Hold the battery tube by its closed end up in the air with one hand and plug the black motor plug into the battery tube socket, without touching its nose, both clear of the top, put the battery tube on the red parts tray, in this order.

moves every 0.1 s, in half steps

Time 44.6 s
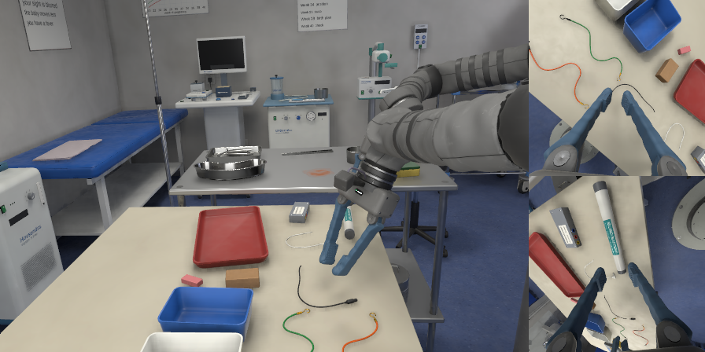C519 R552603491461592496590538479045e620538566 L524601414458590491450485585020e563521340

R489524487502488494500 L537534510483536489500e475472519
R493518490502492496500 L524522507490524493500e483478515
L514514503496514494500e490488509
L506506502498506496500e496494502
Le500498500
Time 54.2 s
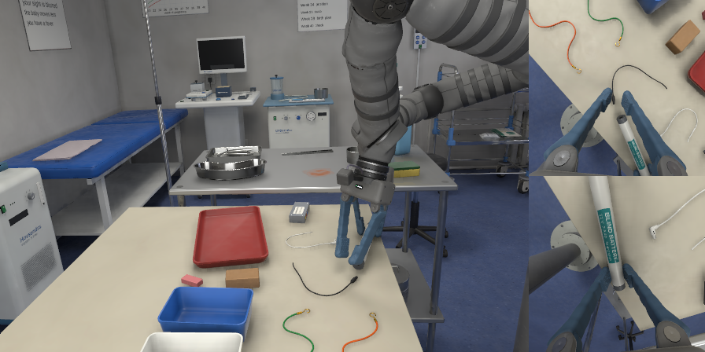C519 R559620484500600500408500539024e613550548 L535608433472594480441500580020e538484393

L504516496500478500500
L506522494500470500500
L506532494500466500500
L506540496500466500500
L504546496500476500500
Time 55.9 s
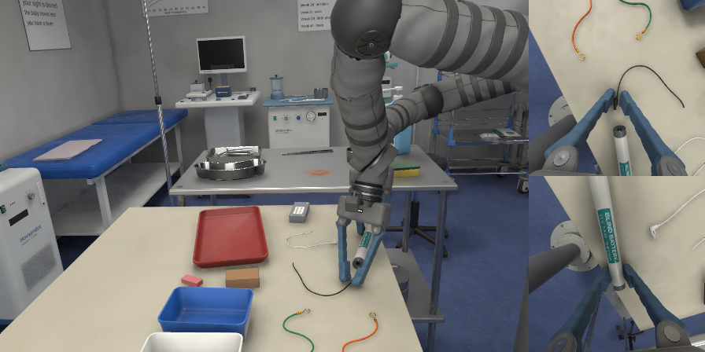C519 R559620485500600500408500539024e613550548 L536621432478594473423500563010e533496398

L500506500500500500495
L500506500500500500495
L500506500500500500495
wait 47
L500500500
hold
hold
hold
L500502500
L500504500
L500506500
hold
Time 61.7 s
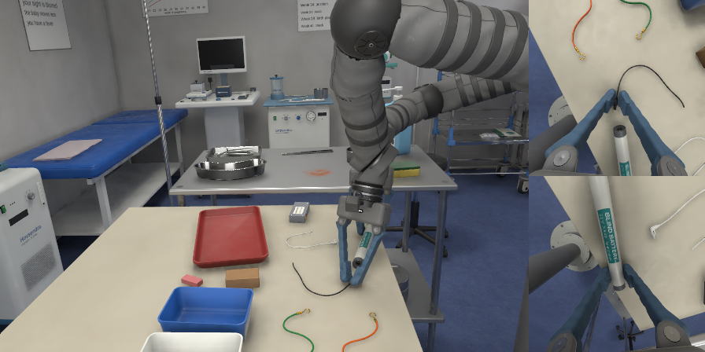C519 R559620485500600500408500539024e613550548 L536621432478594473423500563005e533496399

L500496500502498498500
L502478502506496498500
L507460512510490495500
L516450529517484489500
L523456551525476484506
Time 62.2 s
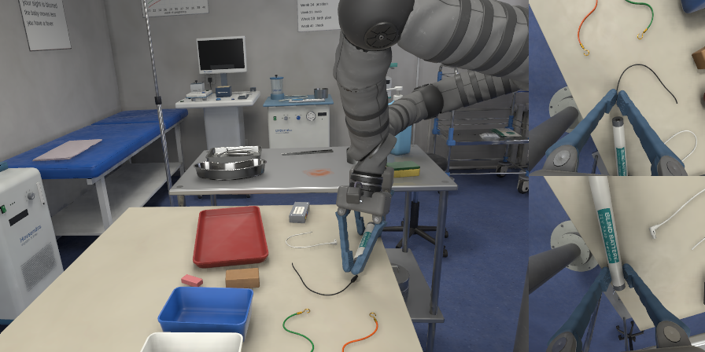C519 R559620485500600500408500539024e613550548 L538615435484596479419499558001e535493393

L530472568529472482500e510500461
L530488570527474484500e503502486
L521496549519482489500e500500498
hold
hold
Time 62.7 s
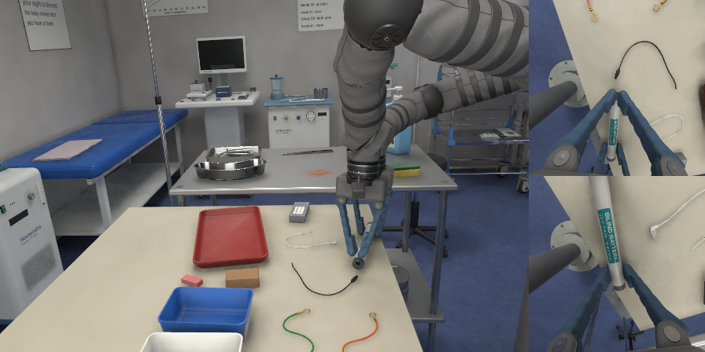C519 R559620485500600500408500539024e613550548 L543612445494599491411499546004e536492389

hold
hold
L496500492496504502516
L493502484492508504500
L486502473486514509500
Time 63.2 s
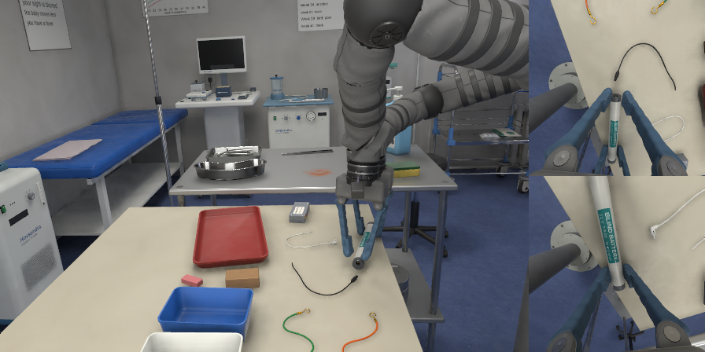C519 R559620484500600500408500539023e613550548 L542613444493599489412499548020e536492389

L484502465483518511500
L479502457481522511500
L477506453479524513500
L477514453479524513500
L480522459481522511500
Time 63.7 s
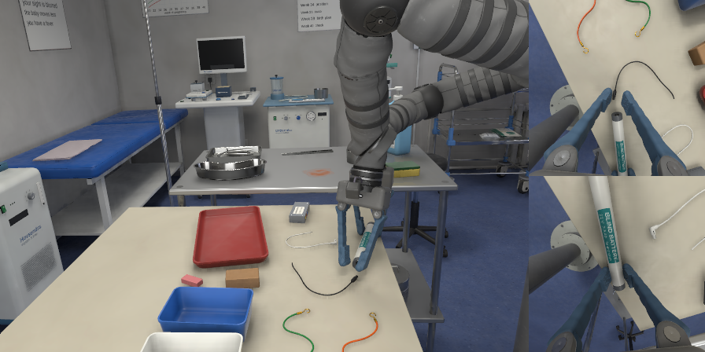C519 R559620484500600500408500539023e613550548 L537614435481596478421499562020e536488396

L486530473486516509500
L493534484492508504500
L498530496
L500522500
L500516500
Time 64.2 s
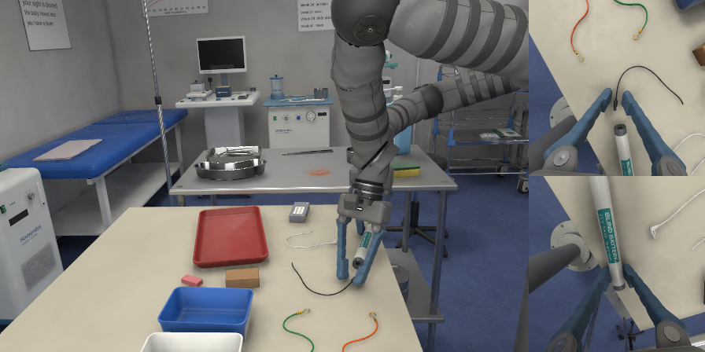C519 R559620485500600500408500539023e613550548 L536620432478594474425500566020e534491402

L500512500
L500510500
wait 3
L500506500500500500490
L500506500500500500490
L500506502500500500490
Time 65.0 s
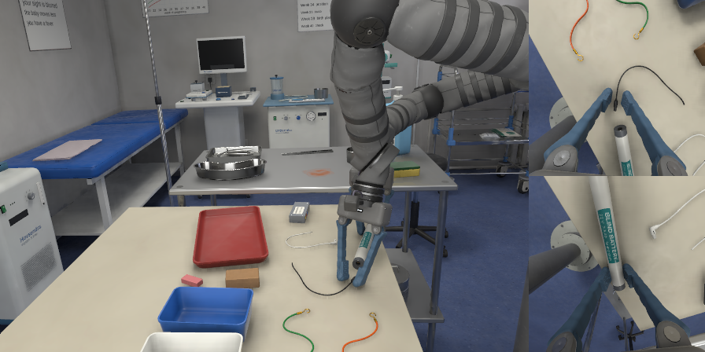C519 R559620485500600500408500539023e613550548 L536621432478594474425500566010e534492402

hold
L500504500500500500497
hold
hold
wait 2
L500504500500500500496
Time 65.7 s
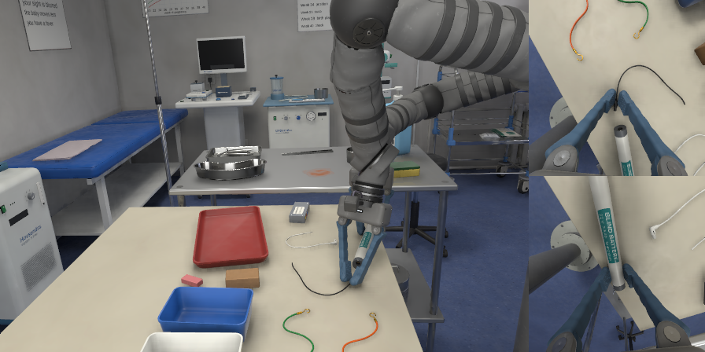C519 R559620485500600500408500539023e613550548 L536621432478594474425500566006e534492402

hold
hold
L500498500500500500508
L500492500
L502480502504496498500
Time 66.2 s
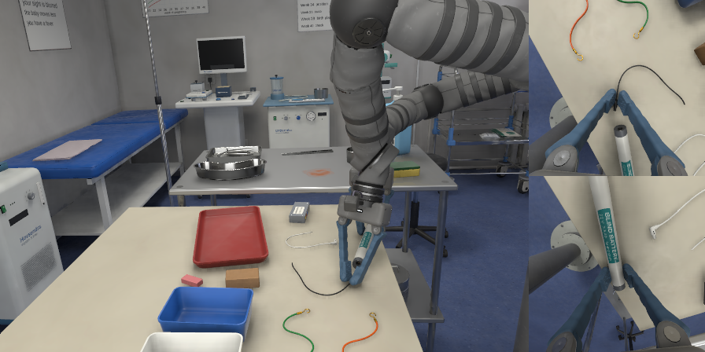C519 R559620484500600500408500539023e613550548 L536621432478594474425500566004e534492402

L504468508508492496500
L511460523516484491500
L521456543523476487500e516490433
L523468551523474485500
L518484535515482489500
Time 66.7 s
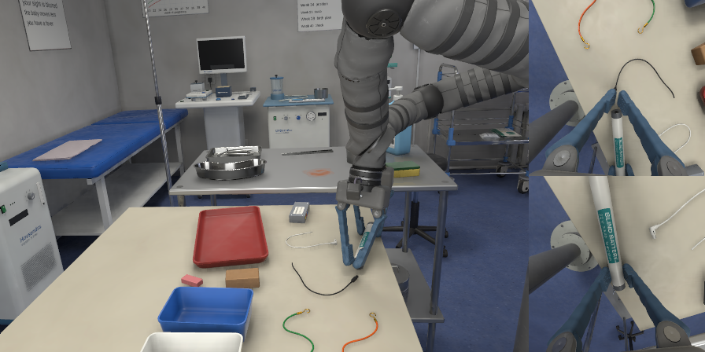C519 R559620484500600500408500539023e613550548 L539613438487598483417498556004e536489392

hold
L502498506
hold
hold
L500500500
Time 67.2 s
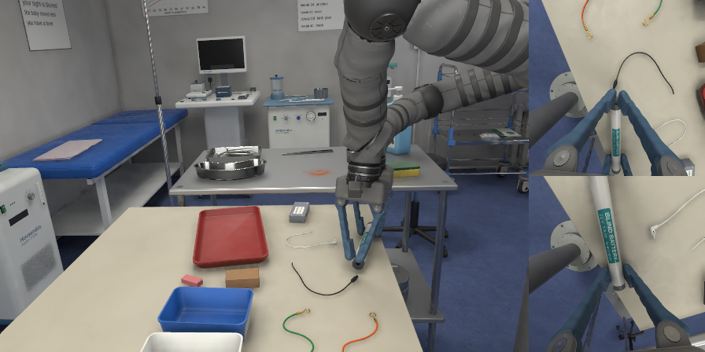C519 R559620485500600500408500539023e613550548 L540612440489598485415499553004e536490391

hold
L498502494498502500516
L493504482496506502500
L486508471494510502500
L484518459490512505500
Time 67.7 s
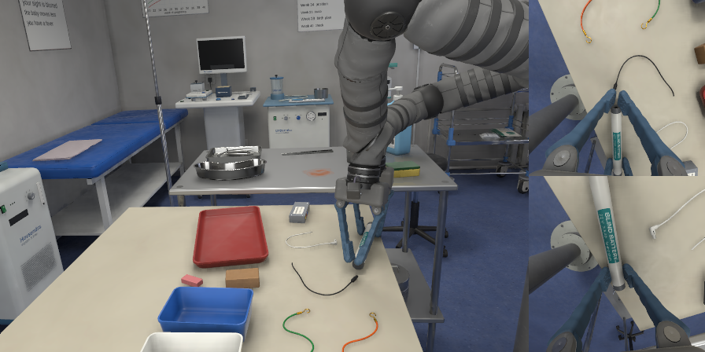C519 R559620485500600500408500539023e613550548 L539613438488598484417499555011e537489390

L482528459490512505500
L488536471
L493536484
L498530496
L500522500
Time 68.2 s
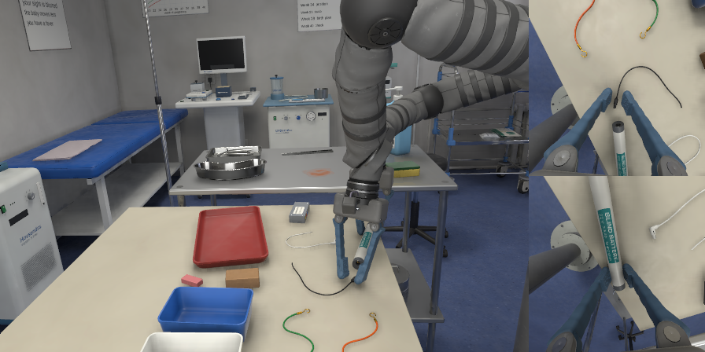C519 R559620485500600500408500539023e613550548 L537619432486597480420500560020e535492392

L500516500
L500510500
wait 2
L500508500500500500488
L502508502
hold
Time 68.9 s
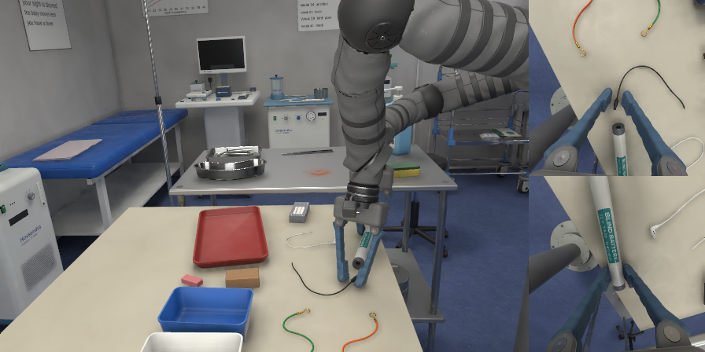C519 R559620484500600500408500539023e613550548 L537621432485597480420500560020e535493393

hold
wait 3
L500506500
hold
hold
L510506497500488500500
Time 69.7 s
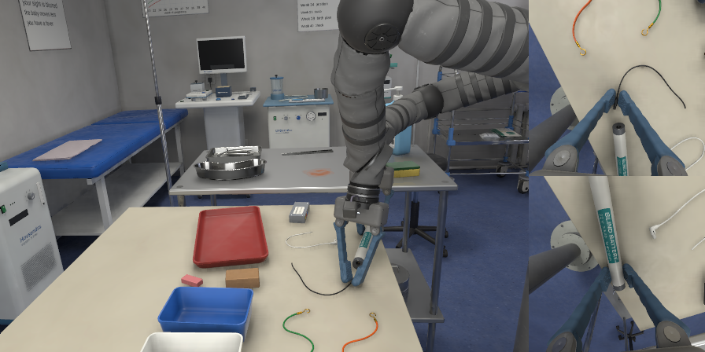C519 R559620485500600500408500539023e613550548 L537621433485597480420500560006e535494393

L522504493500476500500
L543504485500464500500
L561504480500456498500
L573504476500452498500
L577504475500452498500
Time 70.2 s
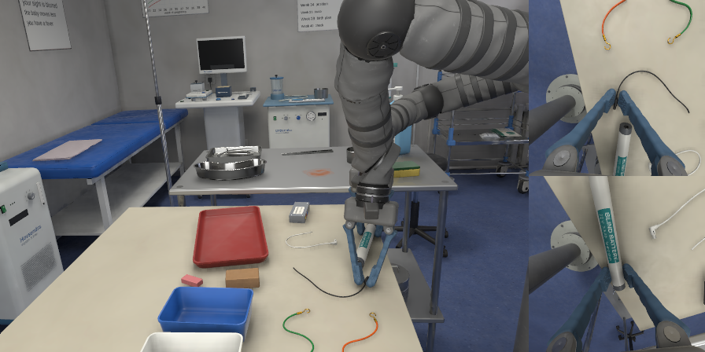C519 R559620485500600500408500539023e613550548 L543621431489597478409500542006e534496391

L577504475500454500500e500512492
L569504478500458500500e500510496
L553504483500468500500
L537504488500478500500
hold
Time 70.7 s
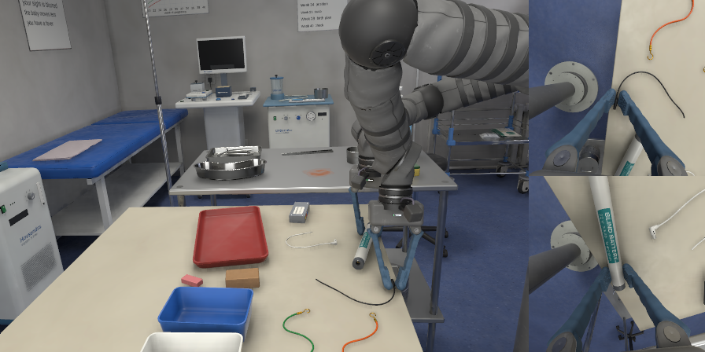C519 R559620484500600500408500539023e613550548 L557621426496597476401499512006e535498388

hold
L506504496
hold
hold
hold
L504506498498500504500
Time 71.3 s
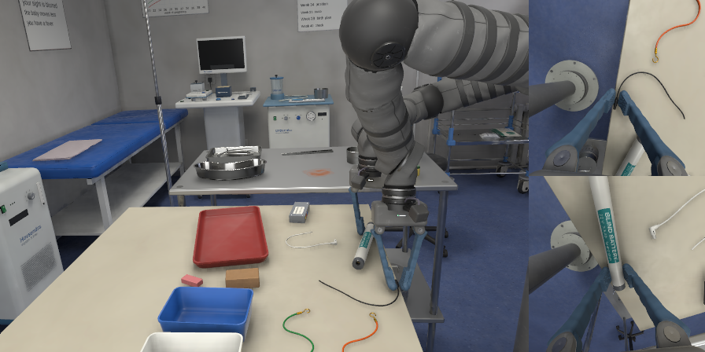C519 R559620485500600500408500539023e613550548 L559621426497597476401499510007e535499388

L506506498501500510500
L506508498501500518500e491498545
L504508498501500524500e488488573
L504508498501500522500e489484585
L504508498501500516500e492486573
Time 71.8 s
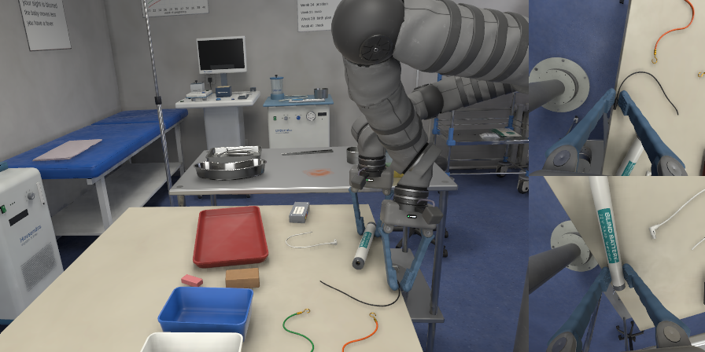C519 R559620485500600500408500539023e613550548 L559621426484596477401486510007e533497397

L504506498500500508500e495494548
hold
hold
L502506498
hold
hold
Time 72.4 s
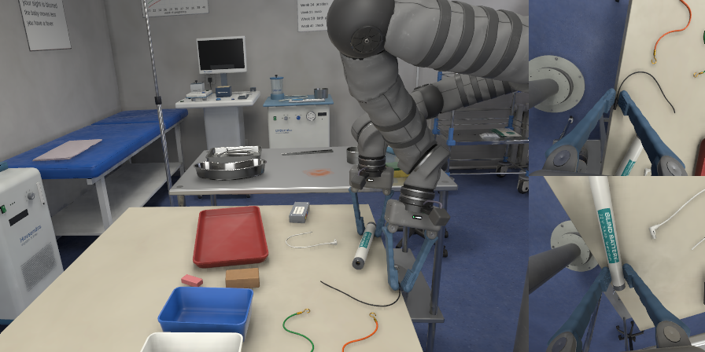C519 R559620485500600500408500539023e613550548 L559621426480595478402481509007e533496403

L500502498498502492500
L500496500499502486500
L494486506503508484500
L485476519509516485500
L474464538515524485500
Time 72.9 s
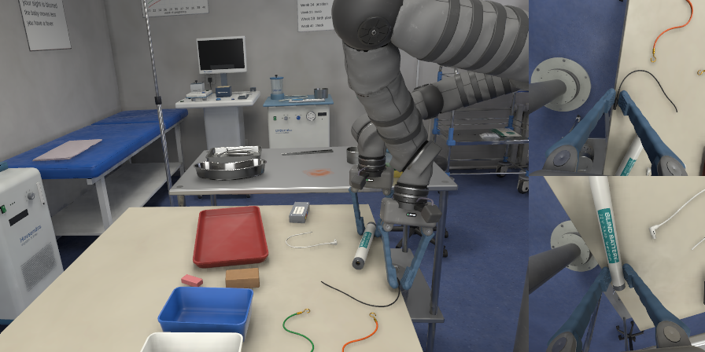C519 R559620484500600500408500539023e613550548 L559620426487597480401489513007e534492398

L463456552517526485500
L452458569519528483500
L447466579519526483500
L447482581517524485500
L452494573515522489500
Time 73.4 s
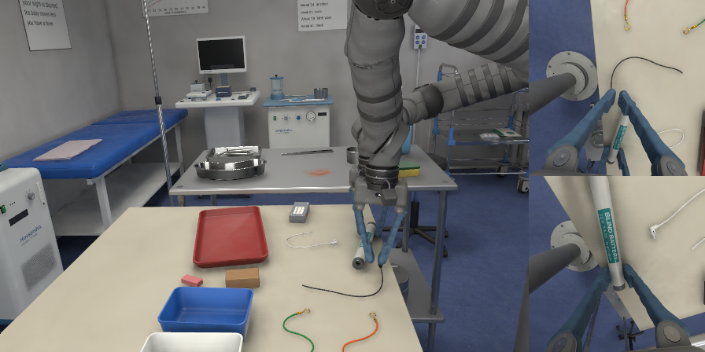C519 R559620485500600500408500539023e613550548 L549613440496600494405498530006e538483393

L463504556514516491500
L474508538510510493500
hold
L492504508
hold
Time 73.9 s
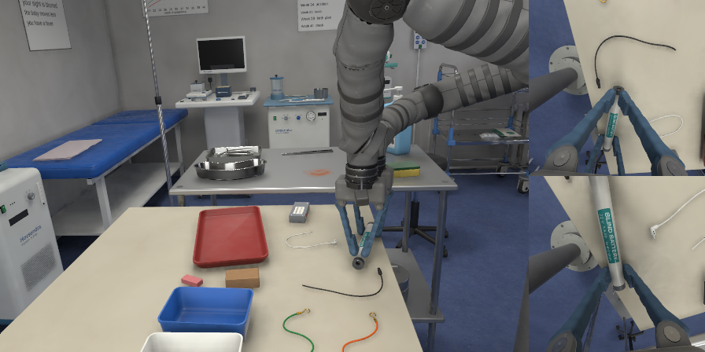C519 R559620485500600500408500539023e613550548 L544613448501600500407501538006e537485394

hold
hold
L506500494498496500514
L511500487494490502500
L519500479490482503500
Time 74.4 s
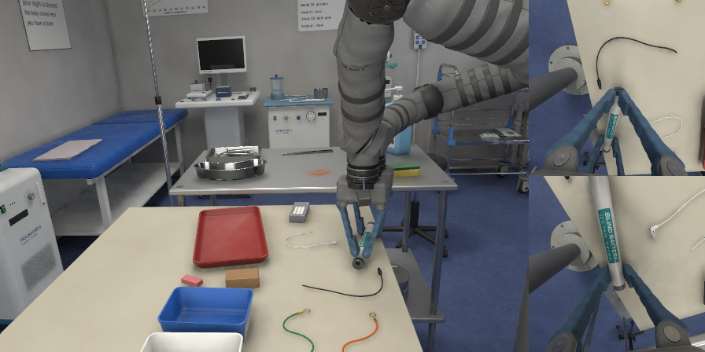C519 R559620484500600500408500539023e613550548 L545614447500600498406501535008e537484395

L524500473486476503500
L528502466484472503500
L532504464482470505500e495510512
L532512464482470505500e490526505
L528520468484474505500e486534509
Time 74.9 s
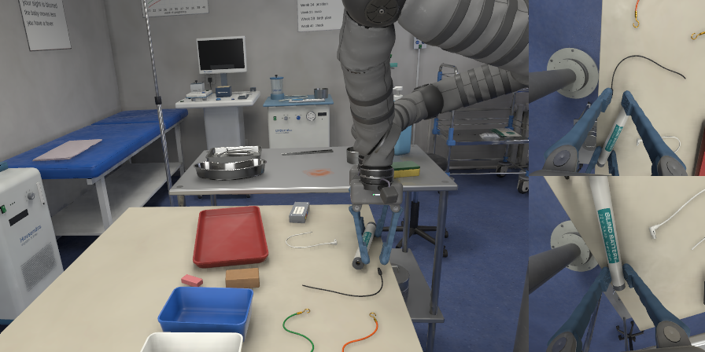C519 R559620485500600500408500539023e613550548 L551614441498599488401500517020e537485397

L519530477488482503500
L509534487
L504530496
L502522500
L500516500
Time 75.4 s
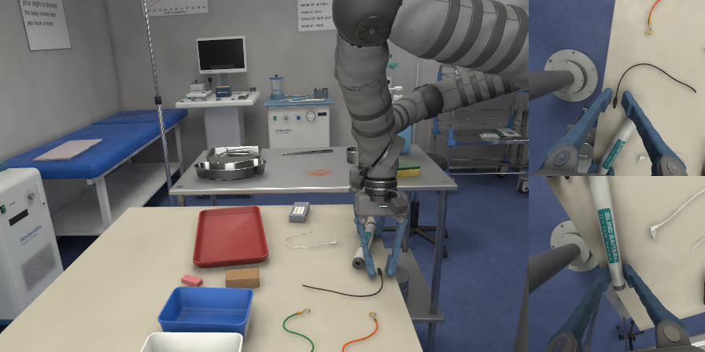C519 R559620485500600500408500539023e613550548 L553620438498598482400500509020e534491400

L500512500
L500508500
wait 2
L500506498500500500490
L500506496500500500490
L500506496500500500490
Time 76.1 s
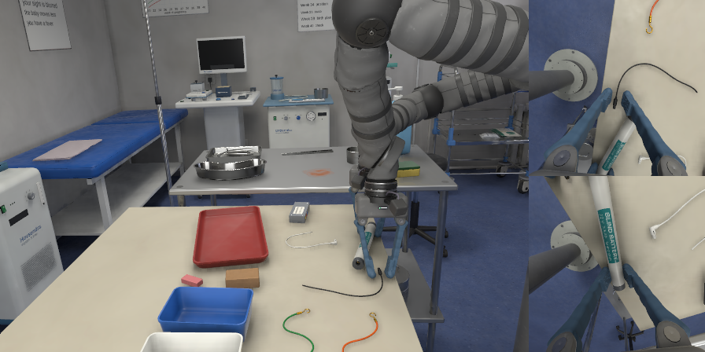C519 R559620485500600500408500539023e613550548 L553621438498598483400500509012e534492400

L500506498500500500496
L500504498
L500504498500500500497
hold
hold
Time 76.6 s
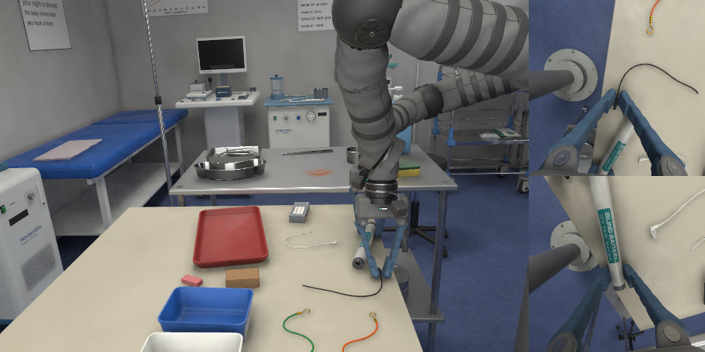C519 R559620485500600500408500539023e613550548 L553621437498599483400500509005e534492400

L506504492
L515504485
L527504476
L536504470498502500500
L534504472500502502500
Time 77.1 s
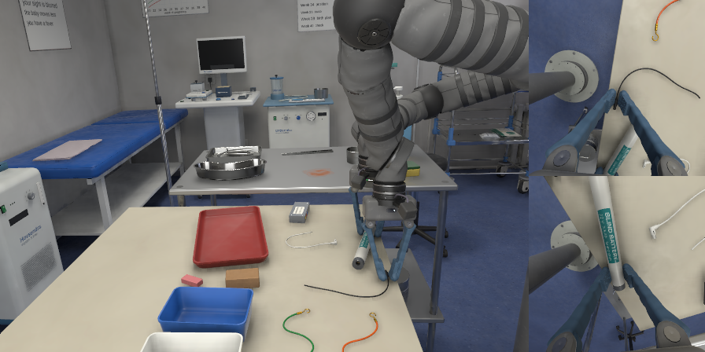C519 R559620485500600500408500539023e613550548 L556621435498599483400499509005e534492398

L529504476500502504500
hold
hold
L504504496
hold
hold
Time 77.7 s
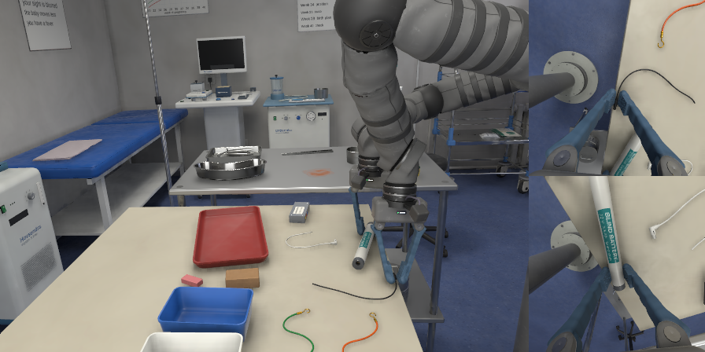C519 R559620485500600500408500539023e613550548 L559621432496599484401497510005e534493397

L504504498498500502504
L504506498500500506500
L504506496501500516500
L504508496501500522500
L500508498499500524500e489514553
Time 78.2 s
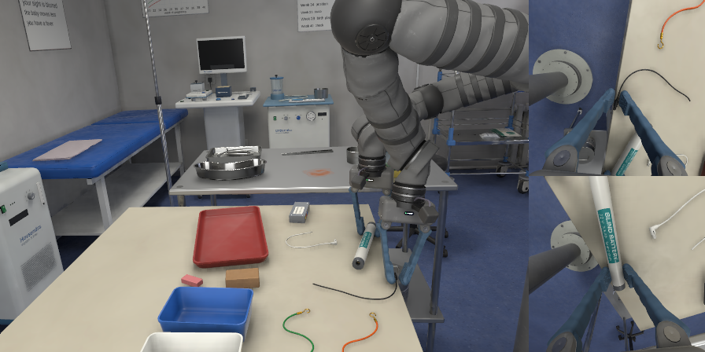C519 R559620485500600500408500539023e613550548 L560622432486598485401488510010e533494399

L500508498499500520500e492506561
L500506498501500512500e495500550
Le498500528
hold
hold
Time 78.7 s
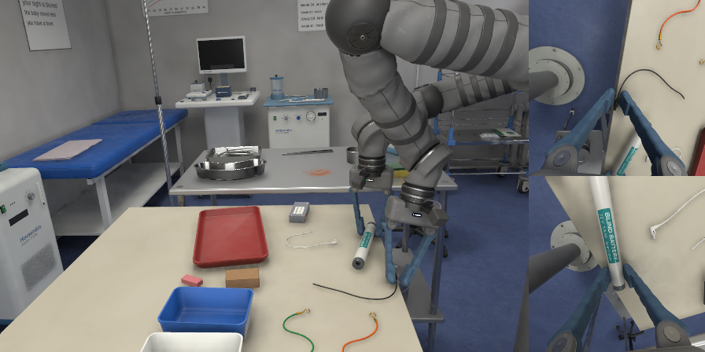C519 R559620485500600500408500539023e613550548 L560622432479597485403480510010e533495407

hold
L500504498498500500490
hold
hold
hold
hold
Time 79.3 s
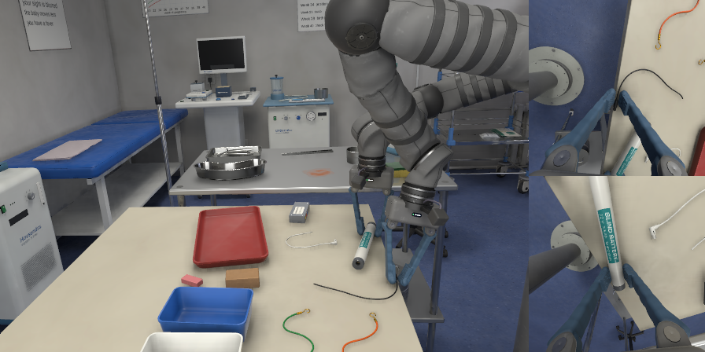C519 R559620485500600500408500539023e613550548 L560622432478596485403479510006e533495408

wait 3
L502506500
hold
hold
L502500498499500490500e502498470
L500494500499502482500e507494444
L494482506503510478500e514480429
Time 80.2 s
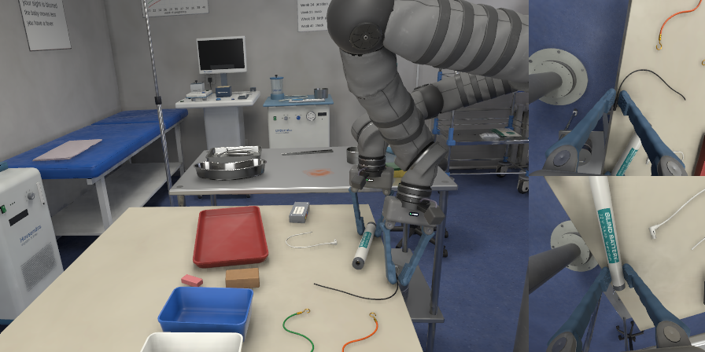C519 R559620485500600500408500539023e613550548 L560621432484597484402485511006e533494404

L485470517507518482500
L468460532511526481500
L453454547515530483500
L438460564515532483500
L432472572515530483500
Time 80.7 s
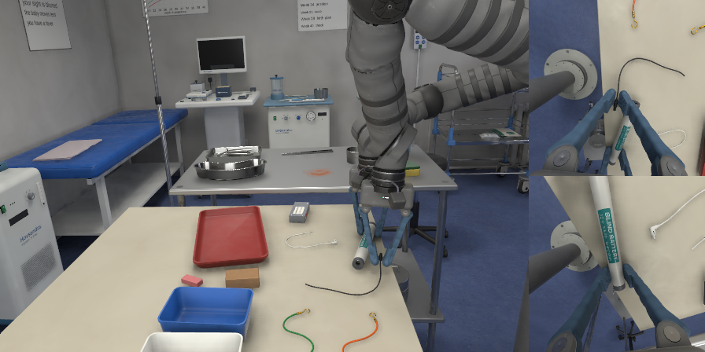C519 R559620484500600500408500539023e613550548 L552614440495600494404497529006e538485394

L440490566513524487500
L455504549510518491500
L474506528506510496500
hold
hold
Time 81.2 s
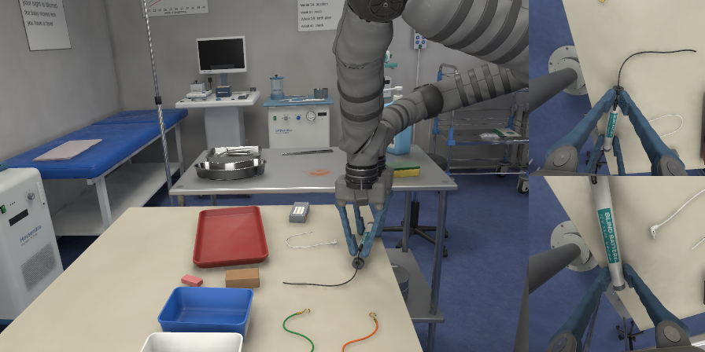C519 R559620484500600500408500539023e613550548 L544614448500600500408500538006e538484396

hold
hold
L496508502
L494514502
L494518502
L498518500
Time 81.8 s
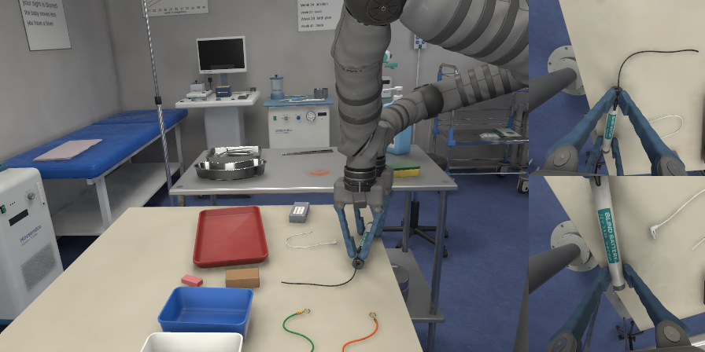C519 R559620484500600500408500539023e613550548 L543615449500600500408500538006e537485397

L500518500
L500520500
L500522500
L500524500
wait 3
L500516500
L502508500
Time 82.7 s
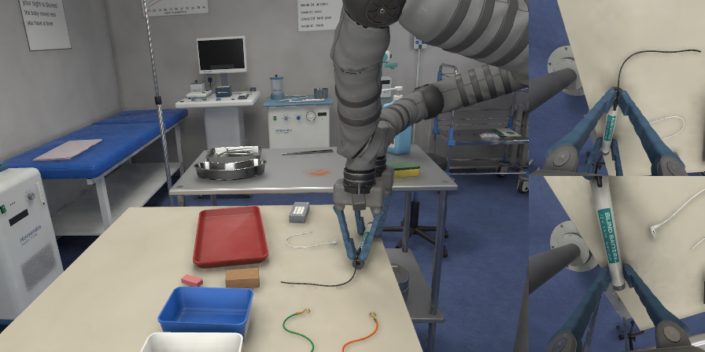C519 R559620485500600500408500539023e613550548 L543616449500600499408500538006e537486397

L502506498
L504506498
L504510498
L504514498
L502518498
L502520498
hold
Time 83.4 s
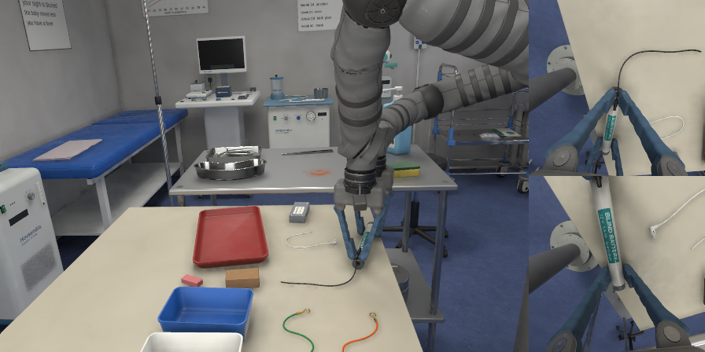C519 R559620485499600500408500539023e613550548 L544616449500600500408500538006e537486397

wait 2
L502504498
R500498500 L502488498
R500488500 L500470492500500500500
R498474502 L497450488
R494452506498504500500 L491428486504500500500
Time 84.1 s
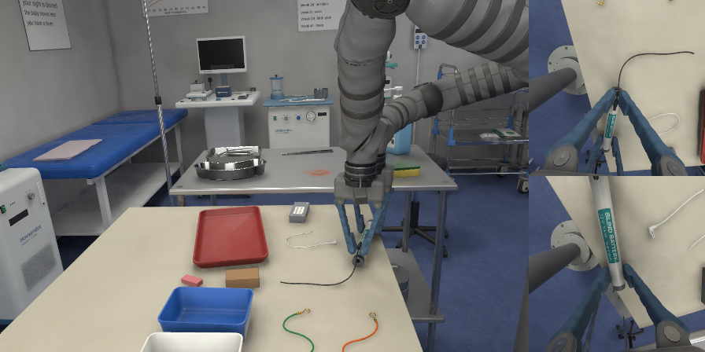C519 R559618485500600500408500539023e613549548 L543611447500600501408499538006e538483394

R491432515498510500500 L485412489506498500500
R480414531494520500500 L478400505512498501500
R471404544492530502500 L475398523518496503500
R461404556492538502500 L477406545522496505500
R455410559492540502500 L480414561526496504500
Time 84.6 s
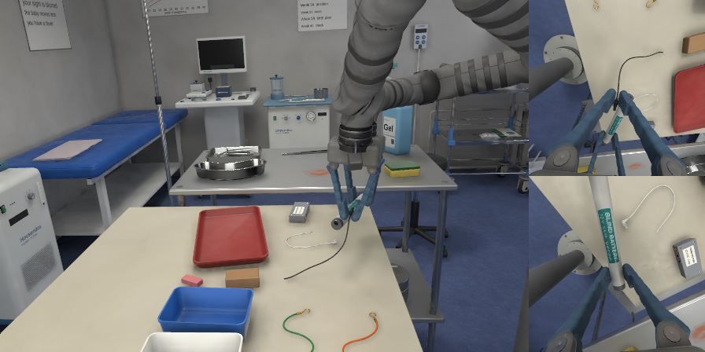C519 R554600493498600496417501555023e613540554 L539591451498599512407493536006e547474379

R451416559490542503500 L482422575528494506500
R449422557490544503500 L487424585530494506500
R445426555490544503500 L491424593530494506500
R443430549490544503500 L496420598530496506500
R443432545492542502500 L500420600530496506500
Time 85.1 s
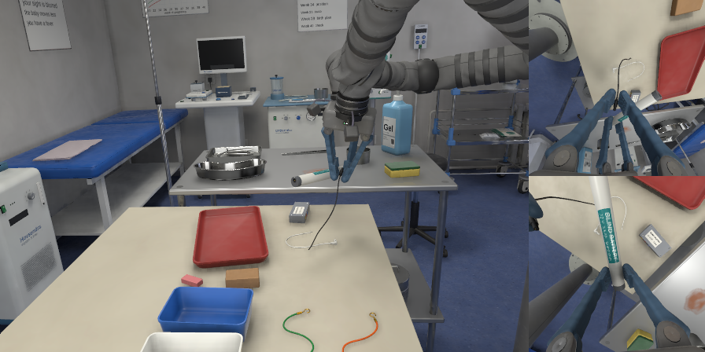C519 R543584504495599490438505578023e614533558 L537574470493594532406483529006e550472376

R444436541492540504500 L504418604528496504500
R442440537492538504500 L508418604528496504500
R444446533492538504500 L510420604526496504500
R446450529492536504500 L512424599524496505500
R451456525494532504500 L514430593522496505500
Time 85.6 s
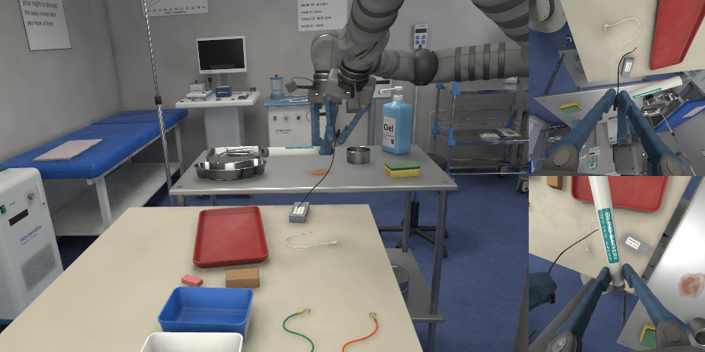C519 R531572512490599487462508592023e612526556 L539558491488587548406475522006e550467382

R459464520494526504500 L515440579520498503500e500484532
R467472514496520502500 L512450563516498503500e499490524
R477480509498514502500 L509464544512498501500
R484486505498508502500 L506478530
L503488516
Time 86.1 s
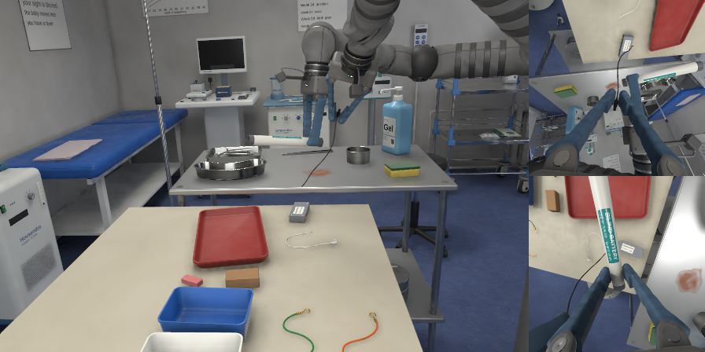C519 R525567514487598486473510596023e610523553 L541549502486582556406472518006e550464388

R496496502500502502500 L500496508502500500500
L500498502
hold
hold
hold
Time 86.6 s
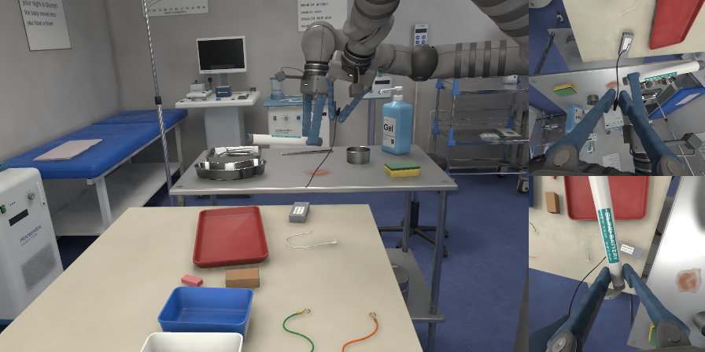C519 R525567514487598486473510596023e609523552 L541549503486581556406471518006e550464389

hold
hold
hold
hold
R504498500496500502500 L494494496498504506500
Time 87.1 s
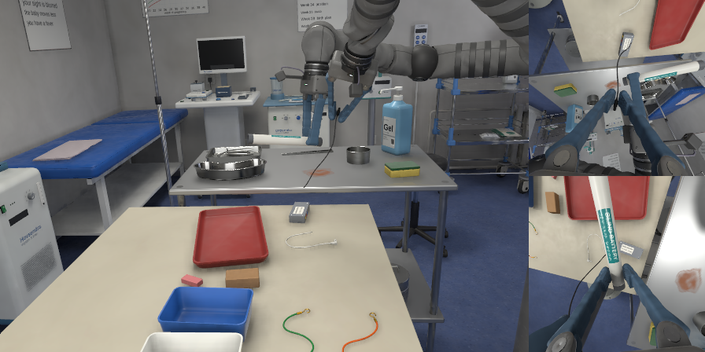C519 R525567514487598486473510596023e609523552 L541549503486581556406471518006e550464388

R508498498492498500500 L485488491499508512500
R514496497486496501500 L473482486497512522500
R520496495482496501500 L465476480496514528500
R524494495478496501500 L457472479492518535500
R526492494476496499500 L453470477492520539500
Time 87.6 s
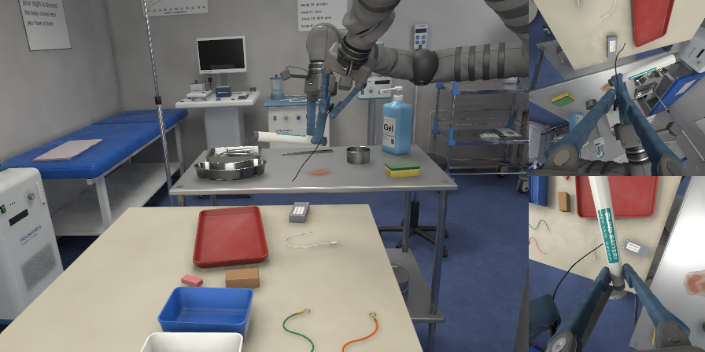C519 R529566514487596475471520594023e612526557 L535544499478580556415456529006e553462385

R526490492474494500500 L447470477492522541500
R528490492474494500500 L445470477492522541500
R527488490476494499500 L441472479492520541500
R527488490476494499500 L439474482492520541500
R527486486474494500500 L437476482492522541500
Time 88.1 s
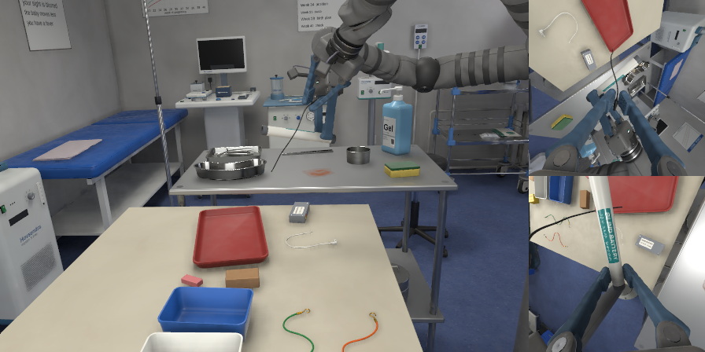C519 R534564512488590458467536587023e617532562 L522539495464574557437436543006e557460381

R529484488474494500500 L437476482492522541500
R529482486474494500500e519536513 L439478486492522541500
R529482486476494499500 L439480488492522541500
R527480484474494500500 L439486490492520541500
R527480484474494500500 L441488491492520541500
